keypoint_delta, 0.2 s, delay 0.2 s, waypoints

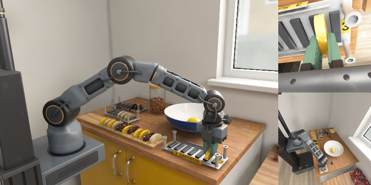R 249 414 737, -1 100 0, 74 0 -67, 14. Base. Camera 1362, -1 24 97, 100 3 0

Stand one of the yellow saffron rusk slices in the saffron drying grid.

R506515498503499496497499503 B500500500
